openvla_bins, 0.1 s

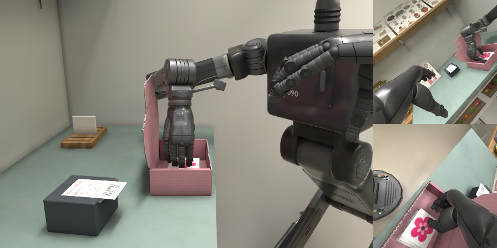R 0 87 876, 1 77 63, 0 63 -77, 24, tips 15 27 125, 21 66 125, 4 66 125, -12 67 122, -28 69 109. L 171 -17 441, -38 82 42, 83 50 -23, 93, tips 15 7 124, 21 -101 126, 4 -101 126, -13 -101 121, -28 -100 105. Base. Camera 1200, -1 -96 -28

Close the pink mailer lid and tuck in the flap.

128 121 128 116 128 129 65 128 128 128 128 128 128 128 128 128 128 128 128 128 128 128 128 128 128 128 128 128 246 128 128 128 128 128 128 128 128 128 128 128 128 128 128 128 128 128 128
